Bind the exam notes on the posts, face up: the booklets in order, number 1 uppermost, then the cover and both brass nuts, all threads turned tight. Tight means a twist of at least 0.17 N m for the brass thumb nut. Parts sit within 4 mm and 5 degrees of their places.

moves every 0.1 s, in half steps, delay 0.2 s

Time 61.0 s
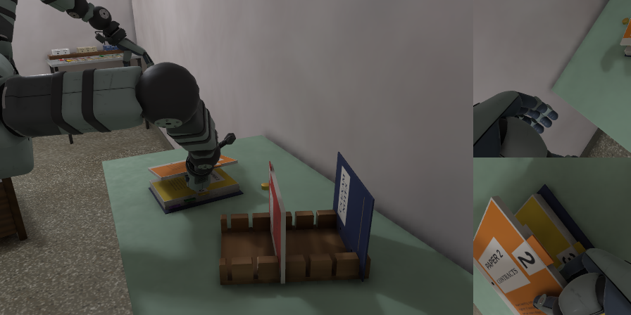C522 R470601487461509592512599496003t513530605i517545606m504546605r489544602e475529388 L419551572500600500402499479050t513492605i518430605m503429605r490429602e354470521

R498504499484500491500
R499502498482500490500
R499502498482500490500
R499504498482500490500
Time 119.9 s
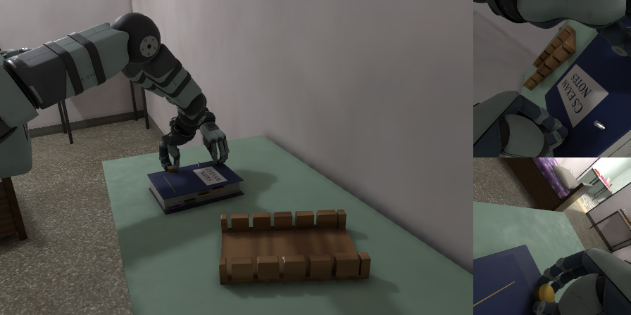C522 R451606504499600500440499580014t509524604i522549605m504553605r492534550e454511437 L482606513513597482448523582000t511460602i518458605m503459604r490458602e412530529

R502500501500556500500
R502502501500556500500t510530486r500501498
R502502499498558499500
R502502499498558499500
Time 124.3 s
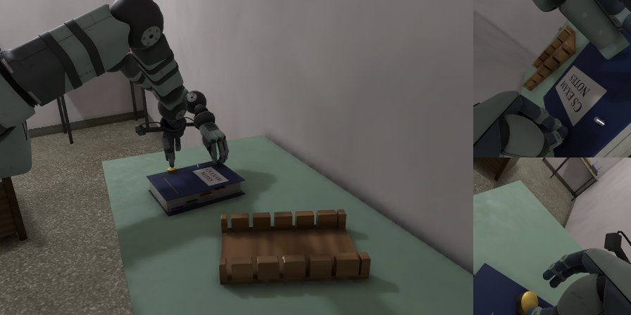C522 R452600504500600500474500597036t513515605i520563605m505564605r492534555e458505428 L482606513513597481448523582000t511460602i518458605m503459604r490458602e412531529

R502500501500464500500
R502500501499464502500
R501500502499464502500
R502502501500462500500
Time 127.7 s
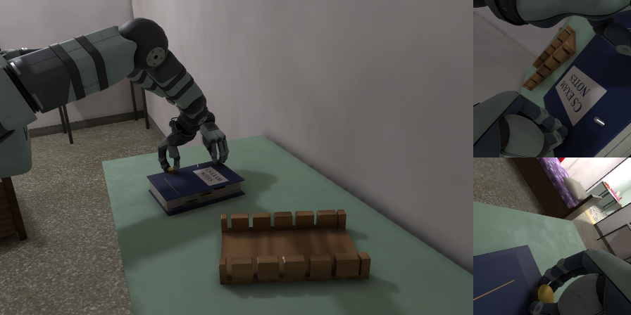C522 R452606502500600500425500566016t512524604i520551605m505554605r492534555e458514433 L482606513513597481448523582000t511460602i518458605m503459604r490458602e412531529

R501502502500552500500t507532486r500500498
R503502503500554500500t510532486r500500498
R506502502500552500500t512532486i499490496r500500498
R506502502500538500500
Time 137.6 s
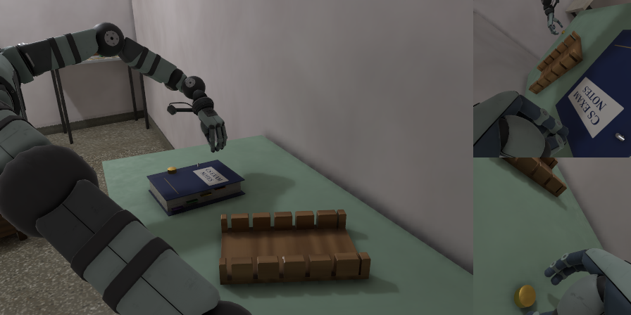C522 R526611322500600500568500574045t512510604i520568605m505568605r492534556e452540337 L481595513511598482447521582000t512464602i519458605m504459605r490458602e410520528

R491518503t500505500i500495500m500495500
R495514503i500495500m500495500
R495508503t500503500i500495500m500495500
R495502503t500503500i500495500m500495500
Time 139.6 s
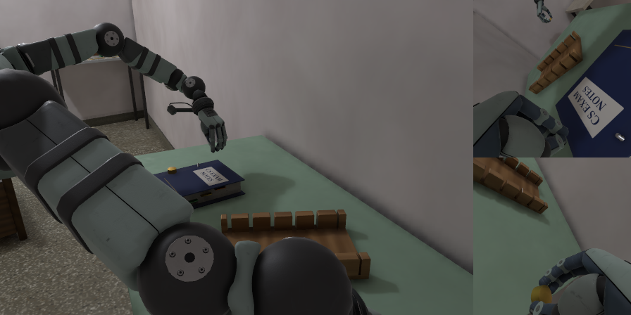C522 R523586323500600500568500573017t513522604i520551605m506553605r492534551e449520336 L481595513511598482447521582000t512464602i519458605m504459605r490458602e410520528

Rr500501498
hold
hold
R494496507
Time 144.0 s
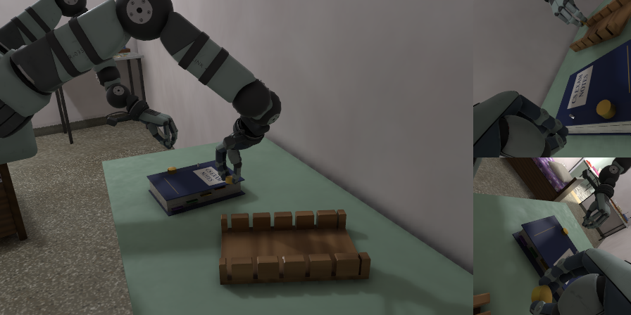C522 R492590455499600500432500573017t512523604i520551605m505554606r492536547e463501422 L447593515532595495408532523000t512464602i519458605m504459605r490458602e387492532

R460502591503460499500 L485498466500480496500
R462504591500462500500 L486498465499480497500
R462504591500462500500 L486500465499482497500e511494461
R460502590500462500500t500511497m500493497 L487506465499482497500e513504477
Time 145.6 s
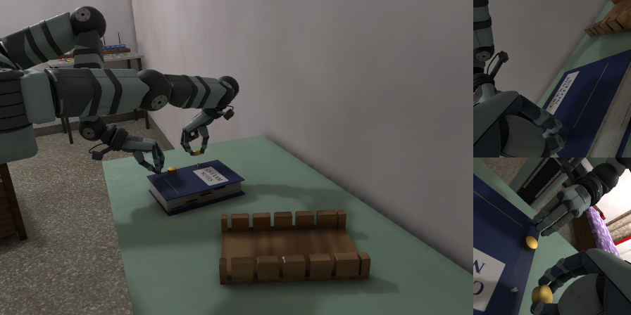C522 R468598517499600500401499490017t512523604i521551605m505554605r492536547e450542464 L443603495537593504408537491000t512464602i519458605m504459605r490458602e400509524

hold
R497500496t501510498i499497499m500493498 L497500501
R497500492 L497500501
hold
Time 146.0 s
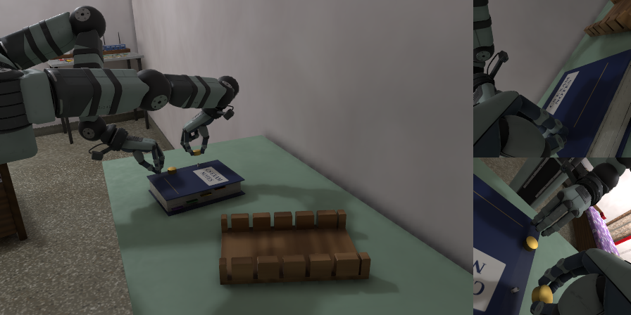C522 R468598517500600500401500490017t512523604i521551605m505554605r492536547e450542464 L443603496537593504408537491000t512464602i519458605m504459605r490458602e400509524

hold
hold
R499502488
R501506478
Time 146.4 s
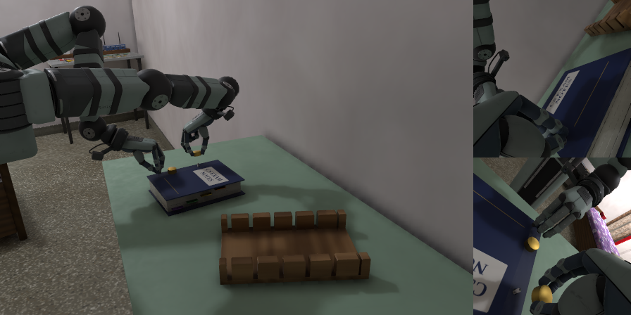C522 R468599516500600500401500490017t512523604i520551605m505554606r492536547e451542464 L443604496537593504408537491000t512464602i519458605m504459605r490458602e400509524

R503508475
R502508477
R501508483
R498508490501500498500
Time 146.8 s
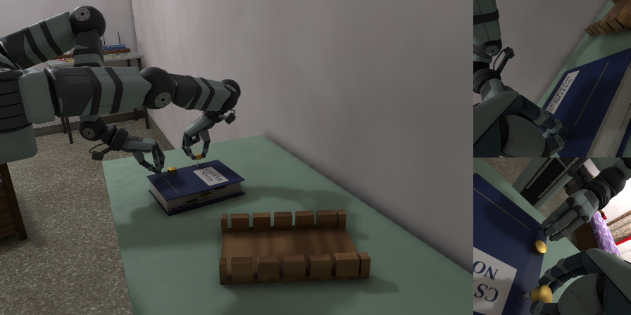C522 R469600512500600500400500490017t512523604i520551605m505554606r492536547e453541461 L443604496537593504408537491000t512464602i519458605m504459605r490458602e400509524

R494506495
R493502497
R494502499
R494504499
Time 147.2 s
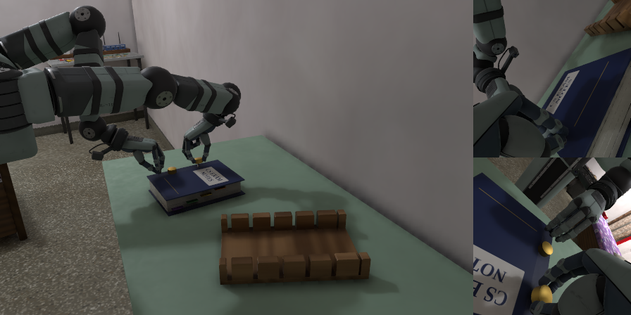C522 R469602511500600500401500490017t512523604i520551605m505554606r492536547e454540460 L443604496537593504408537491000t512464602i519458605m504459605r490458602e400509524

R495504497
R496504498
hold
hold
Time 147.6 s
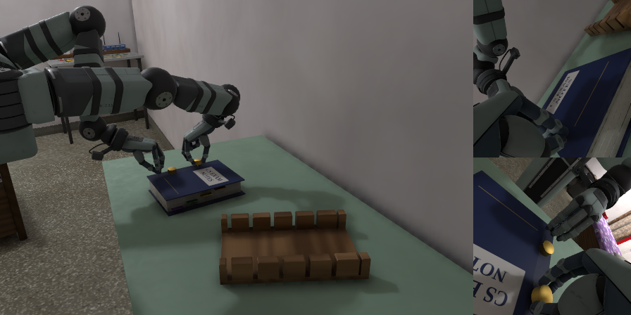C522 R469604511500600500400500490017t512523604i520551605m505554606r492536547e454541460 L443604496537593504408537491000t512464602i519458605m504459605r490458602e400509524

hold
R497498496
R497502496
R496504498500506500500
R495502497500514500500
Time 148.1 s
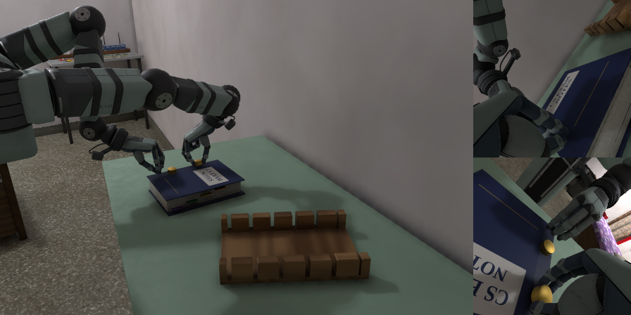C522 R469604511500600500401500490017t512523604i520551605m505554606r492536547e454542460 L443604496537593504408537491000t512464602i519458605m504459605r490458602e400509524

R496500498500528500500
R496500498500546500500
R495498497501564498500
R495500497498582499500t501512497i499497499
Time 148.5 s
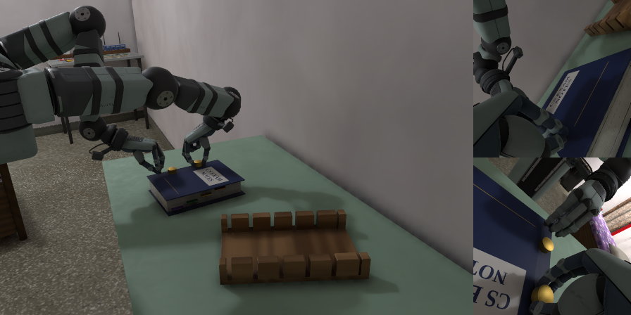C522 R469605511500600500400500506017t513522605i520551605m505553605r492536547e457537457 L443603496537593504408537491000t512464602i519458605m504459605r490458602e400509524

R496500498500592500500t502513496i499496499m499493497
R496500498500594500500t502514496m499492497
R497500496498594499500
R499500497499594497500t502513496
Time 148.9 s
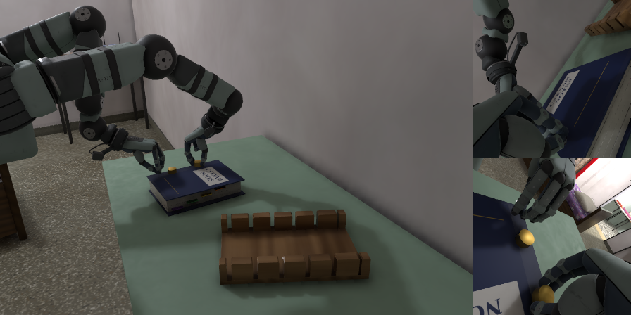C522 R469605511500600500418500557017t512523604i520550605m505553605r492536547e455520457 L443604496537593504408537491000t512464602i519458605m504459605r490458602e400509524

R499500497499574497500
R498500495498534499500
hold
hold
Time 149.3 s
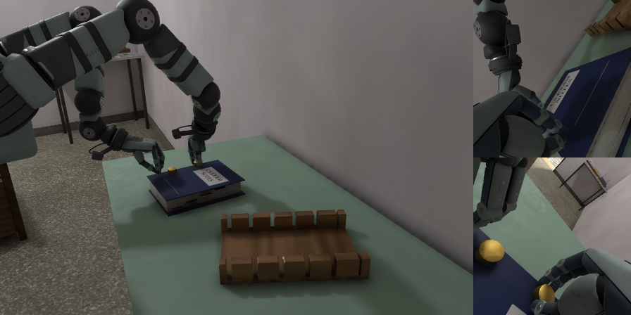C522 R469605511500600500472500596016t512524604i520551606m504554606r492536547e449504457 L443603496537593504408537491000t512464602i519458605m504459605r490458602e400509524

hold
Rt501511497i499494498 L497504496
L497514496
L497516496
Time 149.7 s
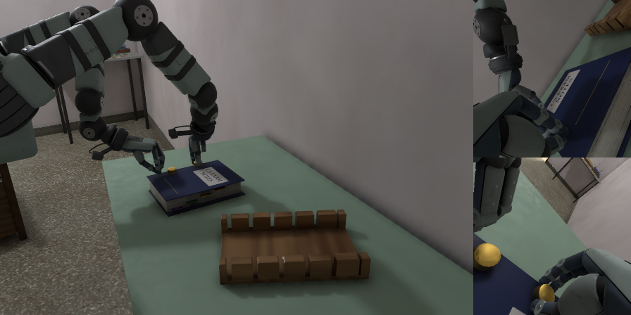C522 R469605511500600500473500596016t513524604i520551606m504554606r492536547e449504457 L443604496537593504408537491000t512464602i519458605m504459605r490458602e400509524

hold
Lt501498500i500502499m500501499
Lt501493498i499506498m500503499
Lt502490497i499507497m500504498
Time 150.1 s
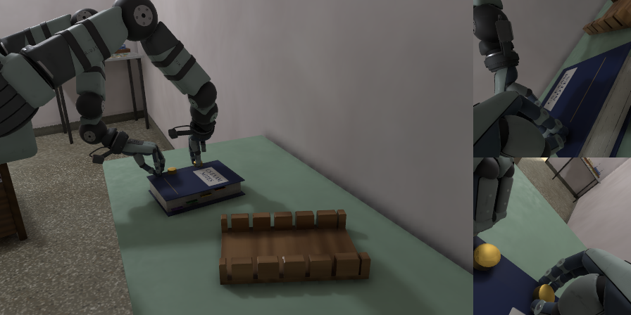C522 R469605511500600500473500596016t512524604i520551605m504554606r492536547e449504457 L443606496537593504408538491000t512463602i519458605m504459605r490458602e401510524

R498498499500500500500
hold
hold
Lt502491497i497507497
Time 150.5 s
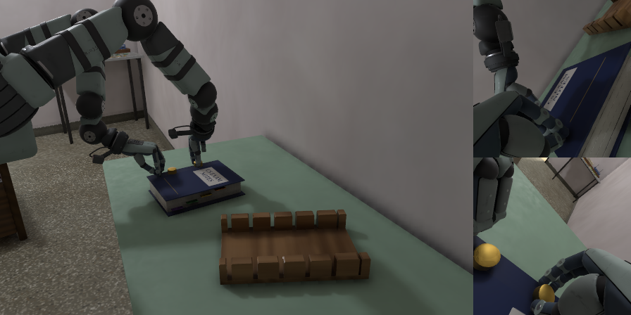C522 R469605511500600501474499596016t512524604i520551605m504554606r492536547e449504457 L443606496537593504408538491000t512461602i519460605m503459605r490458602e401510524

Rt500507498i499497499m500494498 L496504498
Rt500501500i500499500m500499500 L496506498
Rt500499500i500501500m500501500 L496510498t502495498i499507497m501502499
L496514498t503492497i499509497m501503499
Rt500499500i500501500m500500499 L496518498
Rm500500499 L498520499
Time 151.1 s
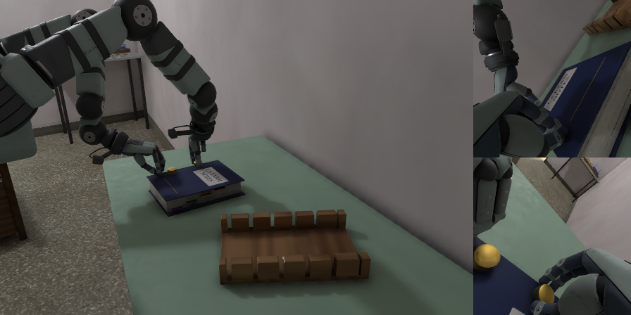C522 R469604511500600501474499597019t512522604i520553606m504556606r492536547e449504457 L443606496538592504408538491000t511460602i517457606m503459604r490458602e401511524

Rt500496500i500504500m500503500 L498522499
Rt500493500i500510500m500507500r500499503 L496524498
Rm501507500r500498505
Rt501497500m501503499r500498506 L498524499498500504500
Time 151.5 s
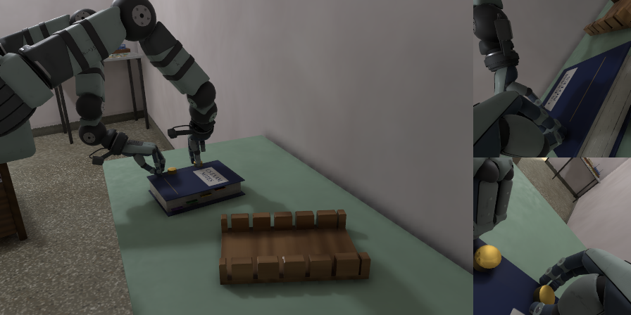C522 R468604511500600500473500596024t512520604i520555606m504558606r492536547e449504457 L443606496539592504408539491000t511460602i517456606m504459604r490458602e401511524

Rr500499505
Rm500499500
R502502501500488500500r500500502
R502502501500462500500
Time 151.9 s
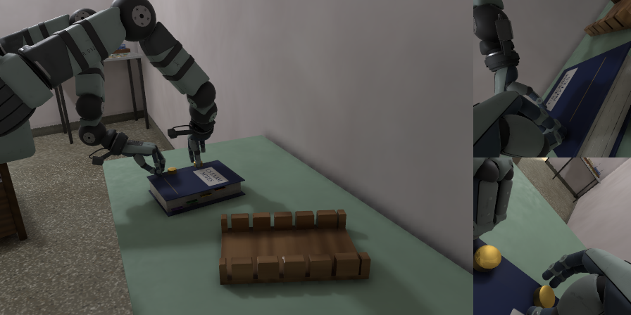C522 R468604511500600500473500596035t513516604i520563606m505563605r492534554e449504457 L443606496539592504409539491000t511459602i517456606m504458604r490458602e401511523

R501502498500452500500
R501502498500470500500
hold
hold
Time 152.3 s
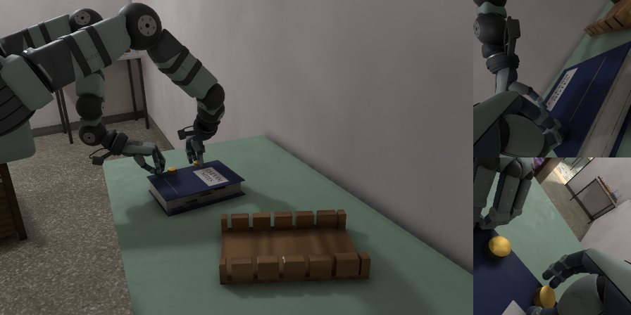C522 R469605511500600500449500586034t513516604i520563606m505563605r492534555e451510457 L443606496539592504408539491000t511459602i517456606m504459604r490458602e401511523

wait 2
R502500501
R504500502
R505502504
hold
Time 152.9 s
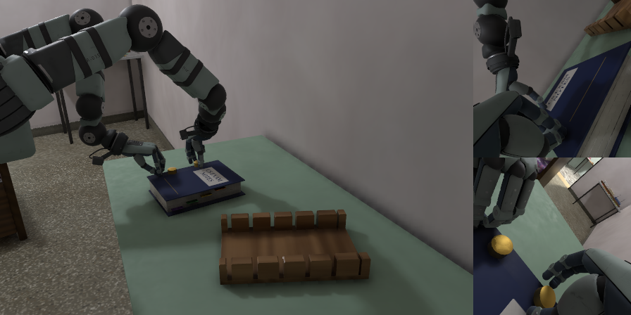C522 R469605511500600500449500586034t513516604i520563606m505563605r492534555e452510457 L443606496539592504408539491000t511459602i517456606m504459604r490458602e401511523

hold
hold
R518502524
R525504545
R489506524
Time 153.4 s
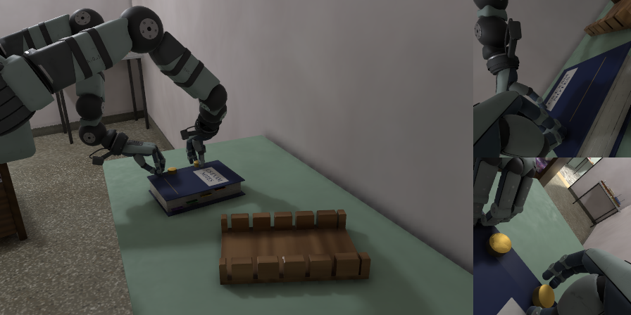C522 R469605511500600500449500586034t513516604i520563606m505563605r492534555e452510457 L443606496539592504408539491000t511459602i517456606m504459604r490458602e401511523

R450502488500498500500 L496524498
R449500458
R466500445499500502500t509506501
R511498457t508508501
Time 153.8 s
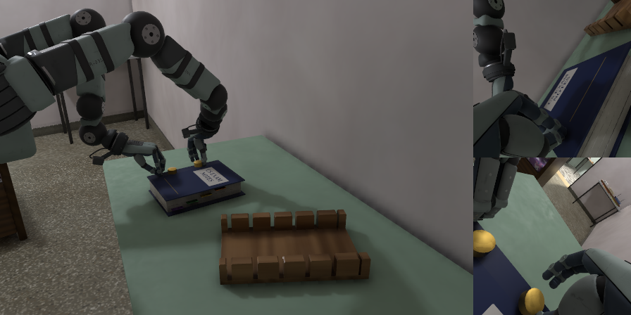C522 R468606515501600500449500586039t505511604i520563606m505562605r492534555e451511459 L443606496539592504408539491000t511459602i517456606m504459604r490458602e401511524

R550500479t502503500
R563504512t499500500
R560502541 L496526498
R529502551m499494499
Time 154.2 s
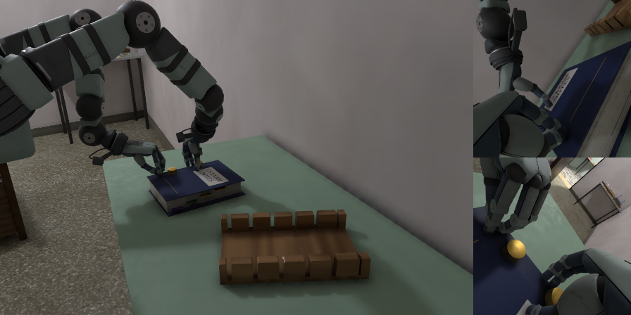C522 R468605507500600500448500586034t514517605i520563606m506565606r492534555e452509456 L443606496539592504409540491000t511459602i517456606m504459604r490458602e401511523

R487502547i499496499
R450500521
R435500487m500501500
R450500457m500501500 L496524498
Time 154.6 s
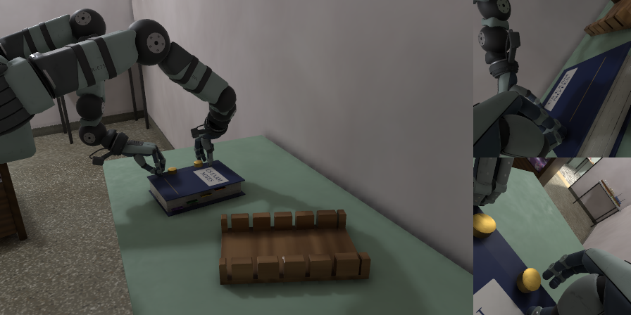C522 R472605517500600500449500586034t512516605i520563605m505562605r492534555e452514459 L443606496539592504409539491000t511459602i517456606m504459604r490458602e401511523

R469500444t510506500
R513500458t508508499
R550502482t502503500
R564502514t499500500
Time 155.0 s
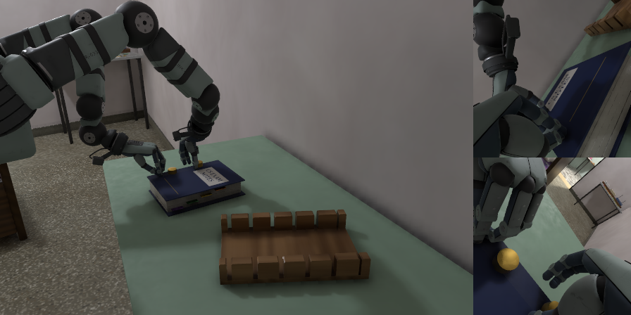C522 R464605509501600500449500586036t511514605i520562605m505563605r492534555e449507459 L443606496539592504409539491000t511459602i517456606m504459604r490458602e401511523

R560502541 L496526498
R529502551t499499500m499494499
R487502547
R450500521m500499500
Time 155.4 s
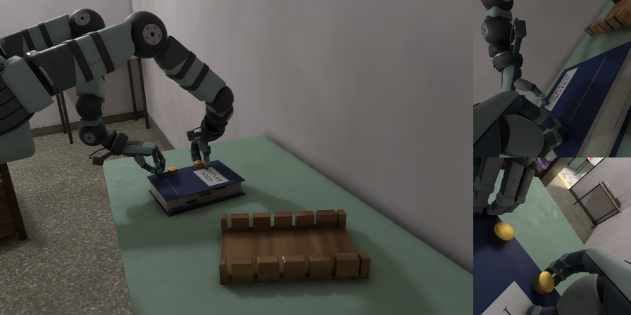C522 R475605512500600500449500586035t513516604i521564605m505563605r492534555e455516456 L443606496539592504409540491000t511459602i517456606m504459604r490458602e401511523

R435500487
R449500458 L496524498
R469500444t510506501
R514498456t508509500
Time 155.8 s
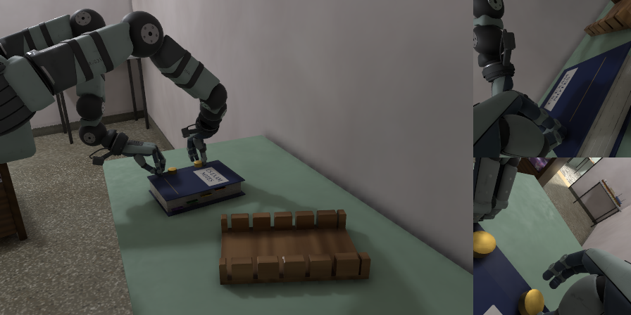C522 R468606515501600500449501586039t504510604i520562605m505562605r492534555e450511460 L443606496539592504409539491000t511459602i517456606m504459604r490458602e401511523

R551500480t502503500
R562504514
R559502543t499499500 L496526498
R529502551t499499500i499499500m499494499
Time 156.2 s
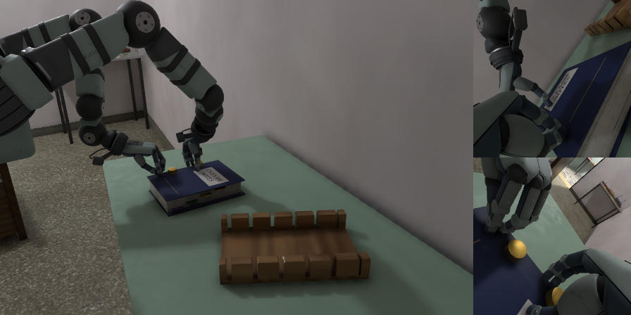C522 R468605507500600500448500586034t514517604i520562605m506565606r492534555e452509457 L443606496539592504409540491000t511459602i517456606m504459604r490458602e401511523

R490502546i499496500
R452502522i500499500
R434500489
R449500458m500501500
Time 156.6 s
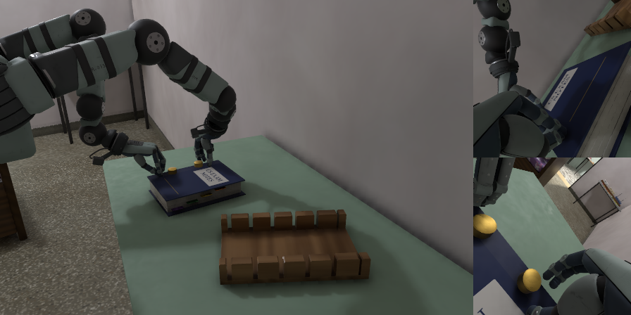C522 R472606517500600500449500586034t513516605i520562605m505562605r492534555e452514459 L443606496539592504409539491000t511459602i517456606m504459604r490458602e401511523

R467500443t510506500
R514498456t508508500 L496524498
R551500480t502503500
R562504514t499500500 L496526498
